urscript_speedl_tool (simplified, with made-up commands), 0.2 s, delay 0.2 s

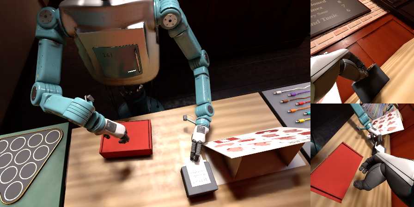R -201 622 271, -27 96 2, 96 27 -8, 36, tips 15 21 124, 21 72 126, 4 72 125. L 122 727 219, -22 62 -76, 17 79 59, 1, tips 16 -40 124, 21 -56 125, 4 -57 125. Base. Camera 808, -5 82 57, 100 6 0

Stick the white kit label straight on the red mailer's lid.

right: speedl(in_tool([0.000, 0.000, 0.000, 0.00, 0.00, 0.00]), a=5)
right: rq_move(161)
right: set_thumb([0.000, 0.000, 0.000])
right: set_index([0.000, 0.000, 0.000])
right: set_middle([0.000, 0.000, 0.000])
left: speedl(in_tool([0.003, -0.089, -0.070, 0.00, 0.00, 0.00]), a=5)
left: rq_move(255)
left: set_thumb([0.000, 0.000, 0.000])
left: set_index([0.002, 0.006, -0.002])
left: set_middle([0.000, 0.000, 0.000])
set_base([0.000, 0.000, 0.00])
